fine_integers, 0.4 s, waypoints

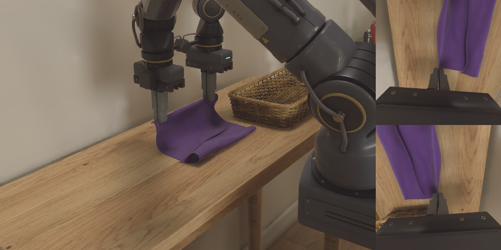R 513 -30 80, 4 0 -100, 100 -1 4, 2. L 517 147 82, 4 0 -100, -100 1 -4, 2. Base. Camera -180 867 452, 60 -71 -37, -77 -63 -5
51310,-2963,8018,22143,21935,432,225,51671,14661,8189,-21938,22134,-456,212,0,0,0

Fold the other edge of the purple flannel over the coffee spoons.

42313,-2944,8651,21938,21727,841,18,42575,14807,8785,-21731,21937,-894,18,13,0,0
